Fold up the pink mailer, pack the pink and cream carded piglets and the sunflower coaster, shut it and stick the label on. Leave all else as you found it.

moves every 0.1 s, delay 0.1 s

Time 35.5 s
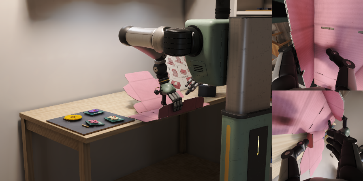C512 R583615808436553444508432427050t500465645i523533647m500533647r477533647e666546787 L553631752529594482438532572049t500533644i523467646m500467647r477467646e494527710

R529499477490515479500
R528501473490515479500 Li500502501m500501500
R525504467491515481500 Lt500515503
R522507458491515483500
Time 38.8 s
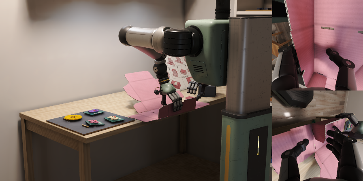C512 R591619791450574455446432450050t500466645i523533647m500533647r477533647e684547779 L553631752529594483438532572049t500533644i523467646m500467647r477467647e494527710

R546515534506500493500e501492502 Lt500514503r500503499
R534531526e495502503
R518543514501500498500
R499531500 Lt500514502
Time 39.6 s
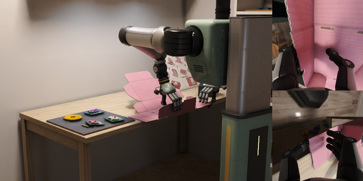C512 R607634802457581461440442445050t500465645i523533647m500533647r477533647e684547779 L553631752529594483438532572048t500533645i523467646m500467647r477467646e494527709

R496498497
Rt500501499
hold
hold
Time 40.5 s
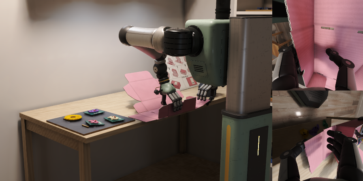C512 R604628799458583462442444441056t500463645i523536647m500536647r477536647e686545778 L553631752529594483438532572048t500533644i523467646m500467647r477467646e494527710

R493475489510485502500t500481499i500512500m500512500r500512500 Lt500514502
R495483490509484504500t500482498i500511500m500511500r500510500
R496489490508483505500t500487499i500507500
R497491490508483505500t500492499 Li500501500m500502499
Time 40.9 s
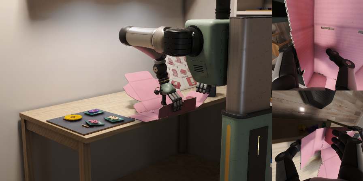C512 R601617795463586466458452423089t500443644i523549647m500549647r477550647e688541778 L553631752529594482438532572049t500533644i523467647m500467647r477467647e495527710

R497491490508483505500t500497500
R497491490507483505500t500501501
R496492490507483505500t500504501
R495493490507483506500t500506501
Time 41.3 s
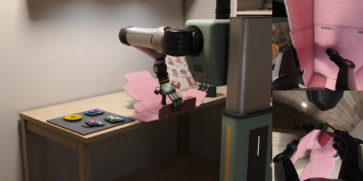C512 R601613791464588467483460410100t500435643i523553647m500553647r477552647e689539777 L553631752529594482438532571049t500533644i523467647m500467646r477467647e494527710

R495495492507483506500t500508501 Lm500502500
R496498494506483507500t500508501
R496499495506483508500t500508501
R496501496506483508500t500506501 Lt500513502
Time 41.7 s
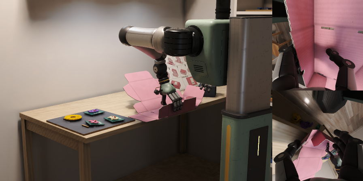C512 R599611788463587468513470405093t500442644i523553647m500553647r477552647e690539777 L553631752529594483438532571049t500533644i523467647m500467646r477467647e495527710

R496501497505483507500t500505501 Lr500502499
R495501497505483507500t500504501
R495501497506483508500e498498502
R495502497506484508500
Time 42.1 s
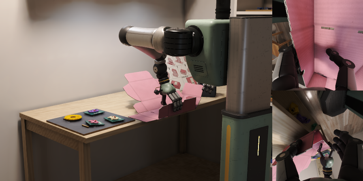C512 R598611787462586466537480409089t500446645i523553647m500553647r477552647e690539777 L553631752529594483438532571049t500533644i523467647m500467646r477467646e494527710

R493504498506484508500 Lt500513503
R490507500505484509500
R488510502505484509500t500499500 Lr500502500
R486513503506484509500 Lm500502500
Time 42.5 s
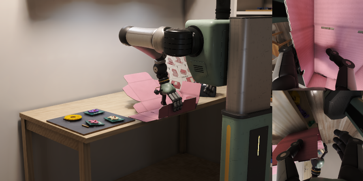C512 R594613787459583463562495422087t500448645i523553647m500553647r477552647e687540778 L553631752529594483438532572048t500533645i523467647m500467646r477467646e494527710

R485514503506484509500t500498500
R485513504506484509500
R488511503505488507500t500498500 Lt500513502m500502500
R495506501502495503500t500497500
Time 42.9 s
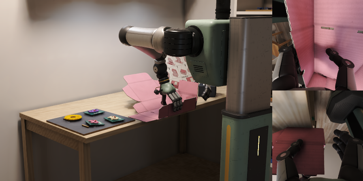C512 R589618788457581461577510436088t500447645i523553647m500553647r477552647e683542780 L553631752529594483438532572048t500533645i523467647m500467647r477467647e494527710

R498501499t500497499
hold
hold
R489504509495500497500
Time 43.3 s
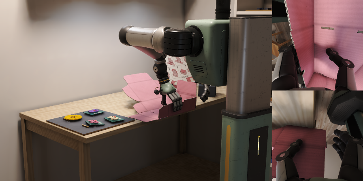C512 R588620788456581460579513440089t500446645i523553647m500553647r477552647e682543781 L553631752529594483438532572048t500533645i523467647m500467647r477467647e494527709

R480508518490500495500t500498500 Lt500514501
R474510521487501493500t500498500e440501521 Lt500513501r500503500
R475511520488502493500e438496518 Li500502499
R476509522489503496500e438492514
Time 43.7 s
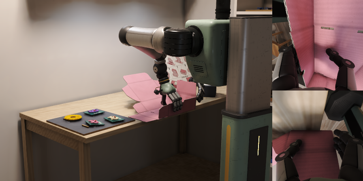C512 R579624796463576447578495438091t500444645i523553647m500553647r477560646e660544788 L553631753529594483438532571049t500534644i523467647m500467647r477468647e494527710

R479510523489505498500t500501500r500492501e439493508 Lr500501499
R481509522491504499500r500487502e436497503 Lm500499500r500499500
R482508519492502500500r500481503e431500497 Lt500506501i500501500m500501500r500501500
R482508516493500500500r500480502e429506490 Lt500496500i500502500m500503499r500503500
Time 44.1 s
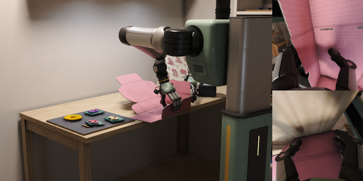C512 R572627804462569438576485437090t500445645i523553647m500553647r477563645e640542790 L552631753528595484437531571055t500540645i523467646m500468647r477469646e494527709

R483506512495495501500r500481502e438513485 Lt500487499i500505500m500506499r500506499
R484503507495490502500r500479502e452521483 Lt500479497i500508499m500509498r500509498
R492497497494488503500r500481501e475517488 Lt500480497i500508499
R500493487493490504500r500484501e496506497 Lt500488498i500507499m500506499r500506499
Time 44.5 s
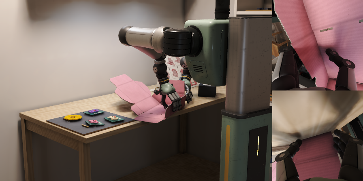C512 R567630807470560426584480450090t500445645i523553647m500553647r477550647e613548784 L553632753529594482438532572031t500525642i523472645m500476645r477477645e495528710

R506489483491497507500r500489500e515496506 Lt500497501i500506500r500504501
R511486482489504508500r500496500e532492511 Lt500502502m500502501
R515484481489509508500r500502500e543491512 Lt500505503i500504501r500501501
R516484480489512506500r500507501 Lt500506502i500502500m500500501r500499500
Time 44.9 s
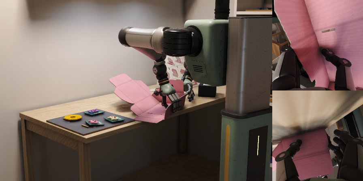C512 R570625802465547419586482453090t500445645i523553647m500553647r477539646e620545787 L553632752530594482438533571023t500520642i523475646m500479645r477480646e495528710

R510487485493509503500r500509501 Lt500506503i500503501m500501501r500500501
R504494493497503501500r500510500
Rr500508499
Rr500506499 Lt500505502
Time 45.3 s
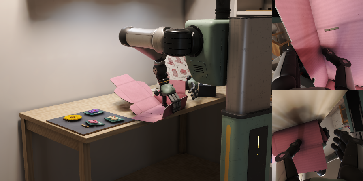C512 R573621797455538419582481446091t500444645i523553647m500553647r477548647e635542790 L553632752530594482438534571024t500521643i523476647m500479646r477480647e494528709

Rt500502501
Lt500506502
hold
R502499497t500504500i500499500m500499500r500498500 Li500501500
R518499491501500499500t500507500i500496500m500495500r500495500
